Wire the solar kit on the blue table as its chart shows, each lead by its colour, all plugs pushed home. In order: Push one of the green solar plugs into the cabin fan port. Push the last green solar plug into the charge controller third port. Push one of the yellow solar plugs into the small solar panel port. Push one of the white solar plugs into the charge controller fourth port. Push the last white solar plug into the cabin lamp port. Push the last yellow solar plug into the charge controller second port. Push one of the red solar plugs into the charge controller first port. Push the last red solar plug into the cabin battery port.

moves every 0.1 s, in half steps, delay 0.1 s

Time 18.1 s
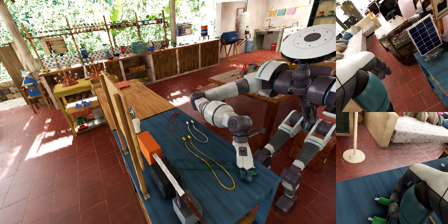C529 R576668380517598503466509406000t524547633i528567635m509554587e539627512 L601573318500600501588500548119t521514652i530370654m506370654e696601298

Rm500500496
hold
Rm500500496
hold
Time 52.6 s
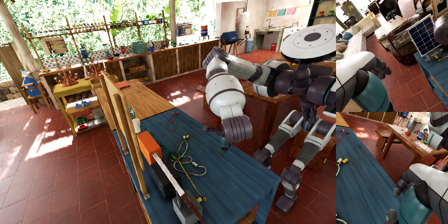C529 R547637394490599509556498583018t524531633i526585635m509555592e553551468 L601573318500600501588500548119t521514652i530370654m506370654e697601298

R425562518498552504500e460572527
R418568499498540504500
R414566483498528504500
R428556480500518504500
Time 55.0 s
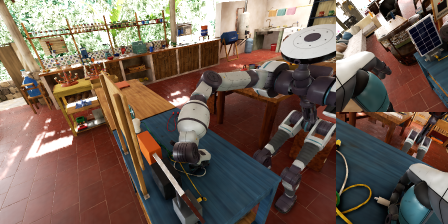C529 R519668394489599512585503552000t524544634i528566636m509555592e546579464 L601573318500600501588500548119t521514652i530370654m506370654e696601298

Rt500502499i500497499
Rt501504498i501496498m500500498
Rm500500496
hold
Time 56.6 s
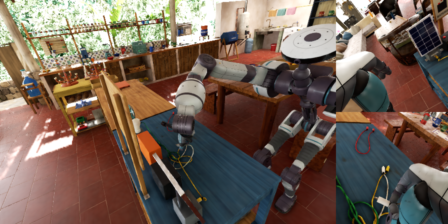C529 R499651423481598495538512592000t524545634i528564636m509555585e543558497 L601573318500600501588500548119t521514652i530370654m506370654e697601298

R429514610490434503500t501508496i501493496m500500497e499490633
R430522606490436503500e498520643
R434530598492440503500t501509496i502492495m500501498e496558649
R445534583494452502500e496576627
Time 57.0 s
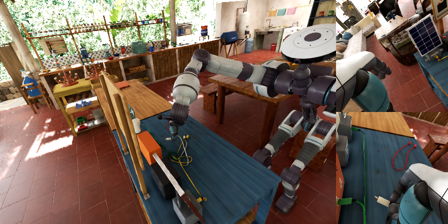C529 R485654444486597480492519598000t524545634i528564636m509555582e543562527 L601573318500600501588500548119t521514652i530370654m506370654e697601298

R459530558494468502500i502491495m500501498e500568592
R476520530496484502500e500546552
R491508511498494502500
R500502502t501510495m500500499
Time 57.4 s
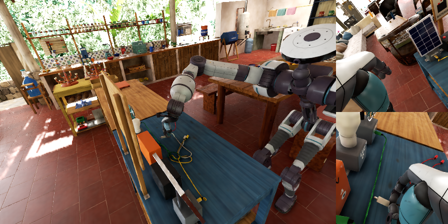C529 R478659454490596475472522593000t524545634i529564636m509556580e542571539 L601573318500600501588500548119t521514652i530370654m506370654e697601298

hold
hold
hold
hold
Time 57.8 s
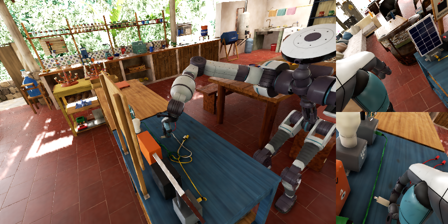C529 R478659454490596474472522593000t524545634i529564636m509556579e543571540 L601573318500600501588500548119t521514652i530370654m506370654e696601298

R500502500
hold
hold
R498500500
hold
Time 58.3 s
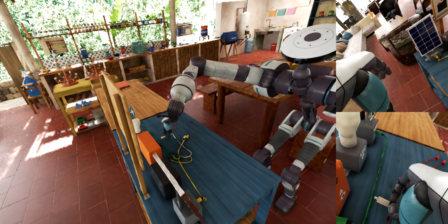C529 R478659454489596474472522593000t524545634i529564636m509556579e543572540 L601573318500600501588500548119t521514652i530370654m506370654e697601298

R498500498
R489500493502494496500
R477500488503490492500
R460498479507484487500
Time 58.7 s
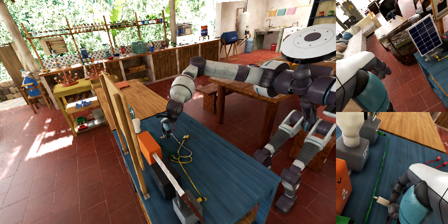C529 R475659453493597475469522593000t524545634i529564636m509556579e542572537 L601573318500600501588500548119t521514652i530370654m506370654e697601298

R452498472509480483500
R456498474507480485500
R468500481503486490500
R483498491502492496500
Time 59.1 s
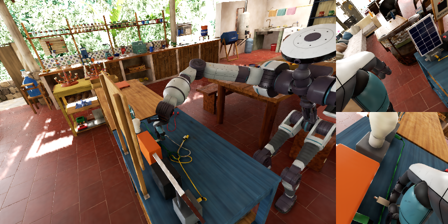C529 R467659448507598480459521589000t524545634i529564636m509556579e539574526 L601573318500600501588499548119t521514652i530370654m506370654e696601298

hold
hold
hold
hold
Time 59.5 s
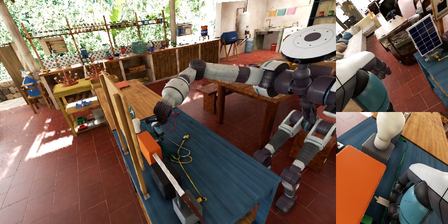C529 R467659448507598480458521588000t524545634i529564636m509556579e539574526 L601573318500600501588500548119t521514652i530370654m506370654e696601298

hold
R492500497
R485500493
R485500491500502500500
R487502491
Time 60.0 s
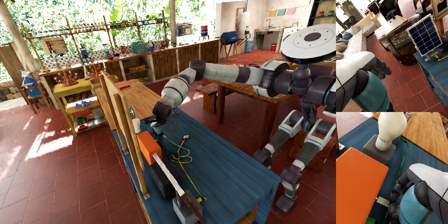C529 R465659447507598480458521588000t524545634i529564636m509556579e539574523 L601573318500600501588500548119t521514652i530370654m506370654e697601298

R485500491
R485500489
R481498488
R479498486
